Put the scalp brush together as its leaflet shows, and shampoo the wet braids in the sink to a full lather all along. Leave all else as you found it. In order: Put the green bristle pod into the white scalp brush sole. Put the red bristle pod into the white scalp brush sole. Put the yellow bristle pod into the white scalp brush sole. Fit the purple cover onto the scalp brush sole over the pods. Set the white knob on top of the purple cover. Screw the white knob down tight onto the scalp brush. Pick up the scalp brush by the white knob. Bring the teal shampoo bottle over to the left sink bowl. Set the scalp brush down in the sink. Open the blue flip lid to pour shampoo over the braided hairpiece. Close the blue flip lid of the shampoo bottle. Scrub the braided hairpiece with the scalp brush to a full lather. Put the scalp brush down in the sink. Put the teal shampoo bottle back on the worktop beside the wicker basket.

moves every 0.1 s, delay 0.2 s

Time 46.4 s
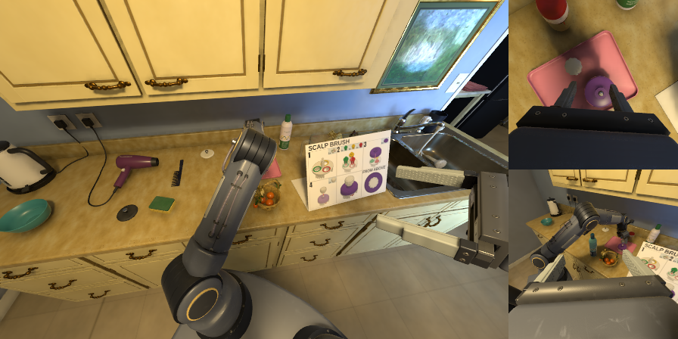C546 R553554290431538562566496575110e584553179 L507649422513594531592500460062e499566329 E525546

L488514522500495500500
L494516510
L498513502
L499507499
hold
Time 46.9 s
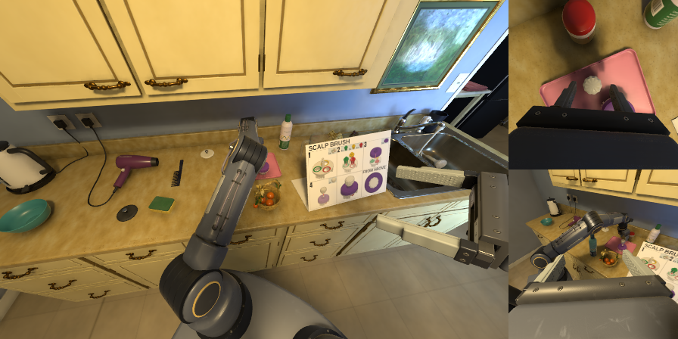C546 R553554290431538562566496575110e584554179 L500655435511594532595500468062e495579340 E525546

L500500499
hold
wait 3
L499507499
L499515499e503508502
L499520499e504511503
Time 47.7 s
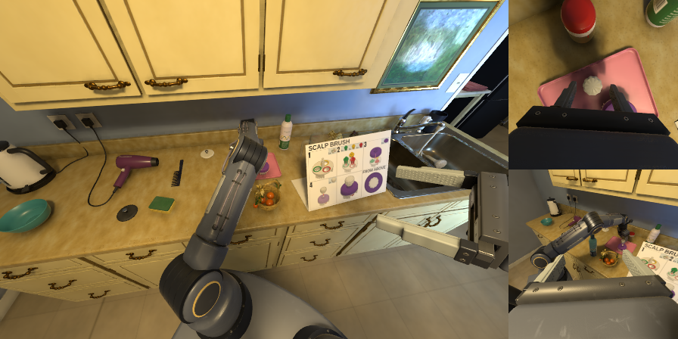C546 R553554290431538562566496575110e584554179 L500657435511594532595500468062e495579341 E525546

L499517499
L499510499
L499503499
hold
L499499499501500499468
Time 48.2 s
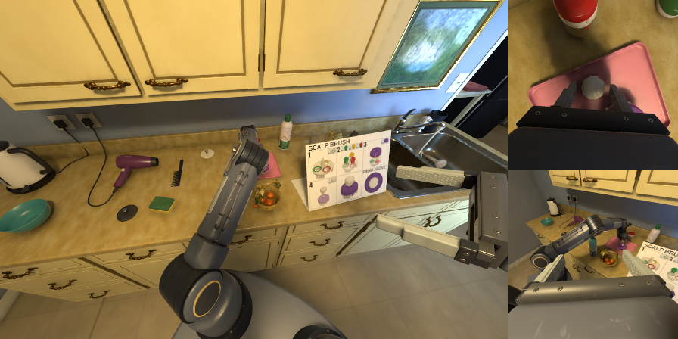C546 R553554290431538562566496575110e584554179 L500665435511594532595500468062e497583342 E525546

hold
L500499499500500500500
L500499499
hold
hold
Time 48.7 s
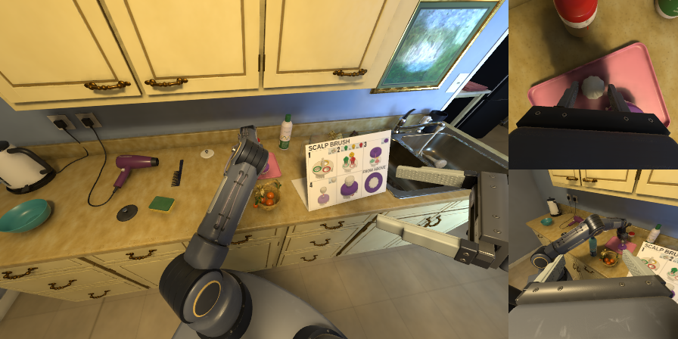C546 R553554290431538562566496575110e584554179 L500665435511594532595500468049e497583342 E525546

hold
hold
L499488499
L499476499
L500464498
L500461496500502500500
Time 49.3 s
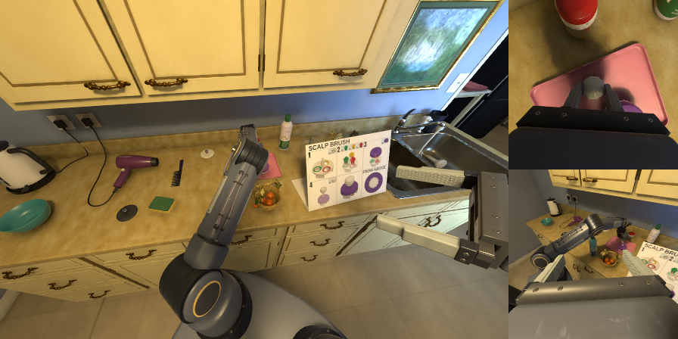C546 R553554290431538562566496575110e584554179 L500662435511594532595500468041e496582342 E525546

L502468484500509500500
L504482472500515500500
L506492469500516500500
L504496475500512500500
L502498486500507500500
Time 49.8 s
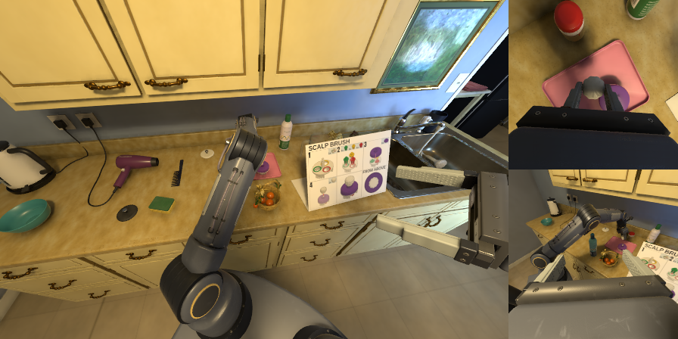C546 R553554290431538562566496575110e584554179 L501649429515594531591500458041e495570335 E525546

L500499494499503500500
hold
L499500499
hold
hold
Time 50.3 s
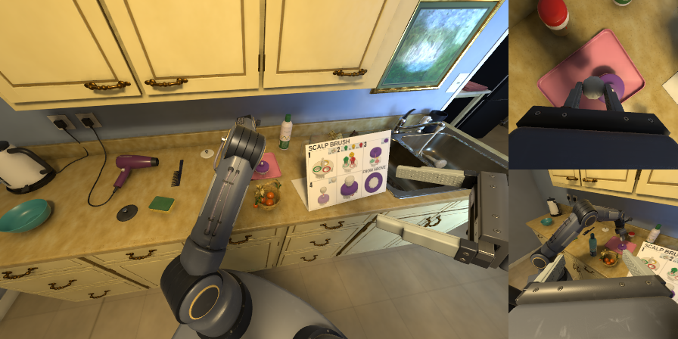C546 R553554290431538562566496575110e584553179 L502648422518594529585500447041e493565332 E525546

hold
L505499493
L511500488
L515500485501501500500
L514500485
L512500487
L510501489
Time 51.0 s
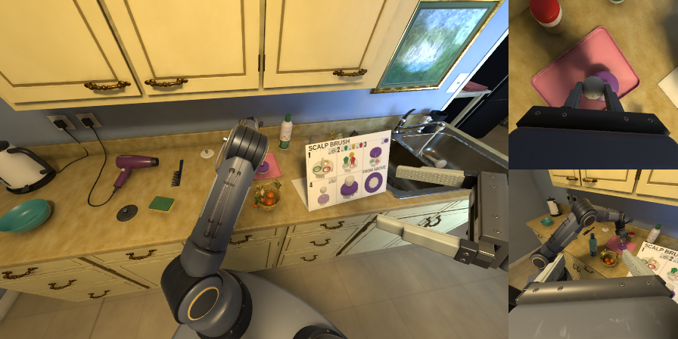C546 R553554290431538562566496575110e584554179 L506648418518594529585500447041e495563329 E525546

L505502494
L502503497
L499504499
L499504499
L499504499
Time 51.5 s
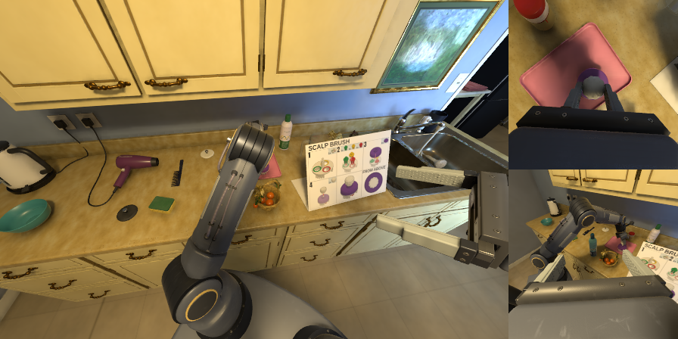C546 R553554290431538562566496575110e584554179 L510649414518594529584500446041e498561326 E525546

L500503499
hold
hold
hold
L499500500500500500513
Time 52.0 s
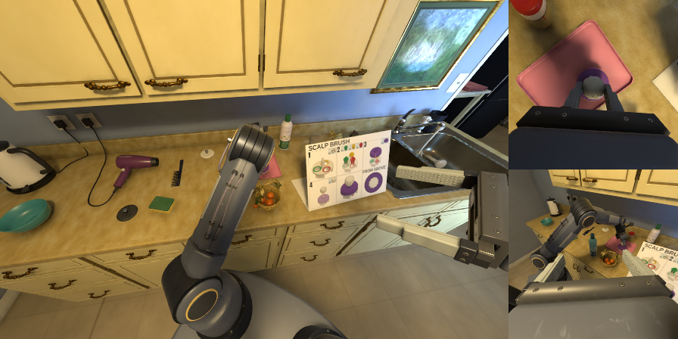C546 R553554290431538562566496575110e584553179 L510651414518594529584500446041e498562327 E525546

hold
hold
hold
hold
hold
L500499499497500501500
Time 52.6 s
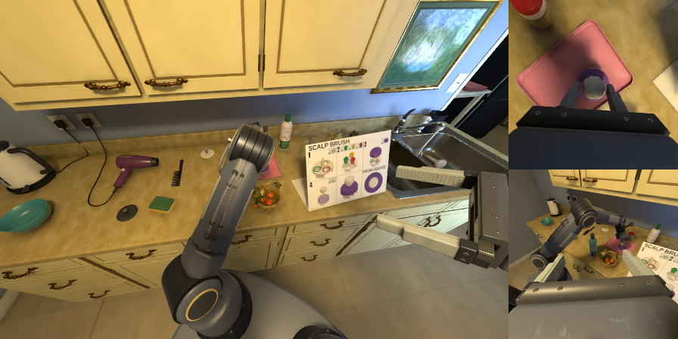C546 R553554290431538562566496575110e584554179 L510651414518594529584500446050e498562327 E525546

L500498499492500505500
L499499499488500508500
L499499500485500510500
L498498499485500509500
L499498499487500508500
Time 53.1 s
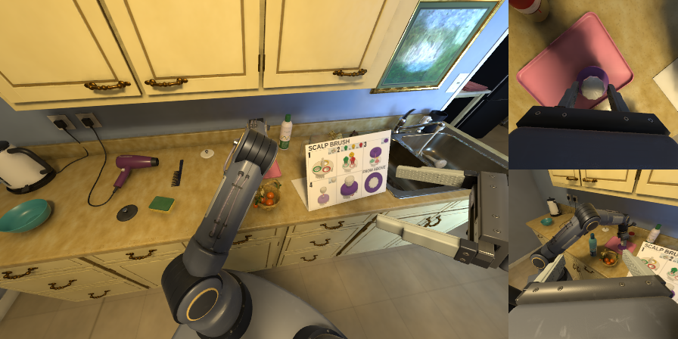C546 R553554290431538562566496575110e584554179 L511651414513597520584500446054e500566329 E525546

L499498499491499506500
L499499499496500503500
hold
hold
L499499499500500500460
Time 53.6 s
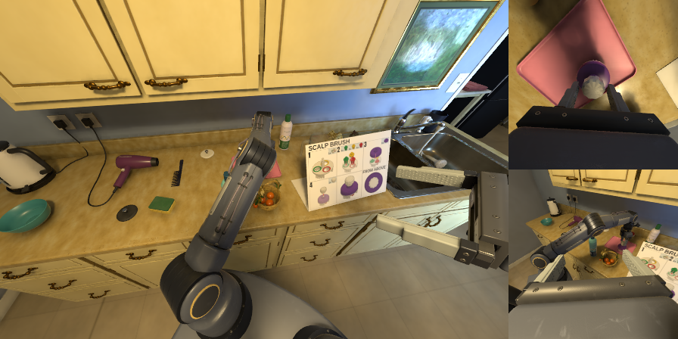C546 R553554290431538562566496575110e584554179 L510651414500600500584500446054e501578337 E525546

L499500499500500500460
L499500500500500500460
hold
L500499499500500500460
hold
hold
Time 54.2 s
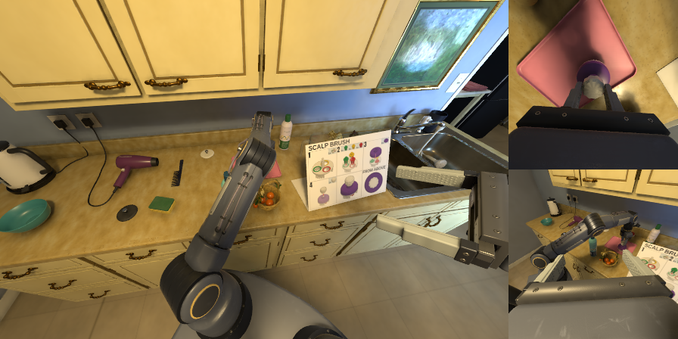C546 R553554290431538562566496575110e584554179 L510651414500600500584500446041e501578337 E525546

hold
L499501499
L499503499500503500500
L499504499500522500500
L499504499500542500500
L499504499499553500500e495501503
L499504499499555500500e495501503
L499504499500556500500e494499503
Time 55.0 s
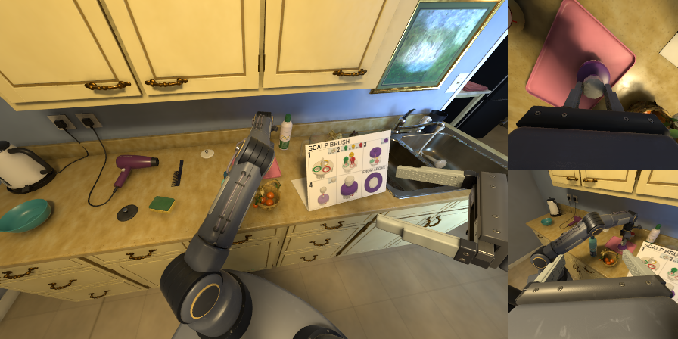C546 R553554290431538562566496575110e584554179 L511651414500600501557500418041e500578338 E525546

L499504499500557500500e493499503
L499504499499556500500e493500503
L499504499499555500500
L499504498500556500500
L499504498500557500500
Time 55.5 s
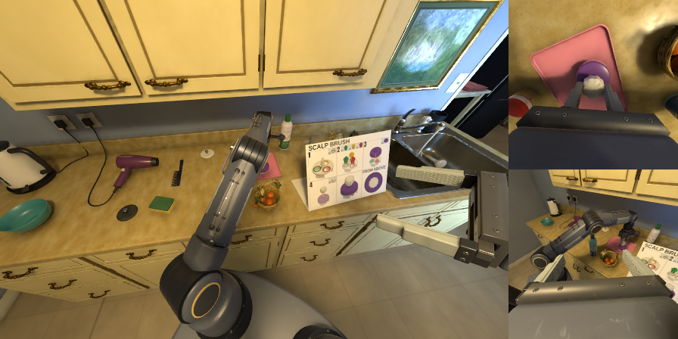C546 R553554291431538562566496575110e584554180 L511651415500600500463500407041e497577339 E525546

L499504498499556500500
L498504498499556501500
L498504498500556501500
L498504498500557500500
L498504498499556501500
